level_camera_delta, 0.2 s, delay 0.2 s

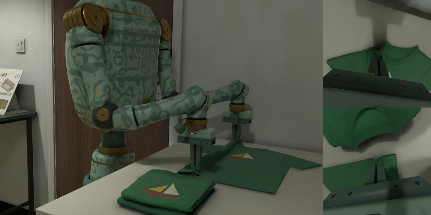R 119 346 1082, 3 100 -1, -88 3 48, 4. L 325 346 1459, 2 100 -1, 88 -2 -47, 5. Base. Camera 1165, 0 15 99, 100 -3 0

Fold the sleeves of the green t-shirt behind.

R511475493498500496502 L511475495497500496502 B500500500
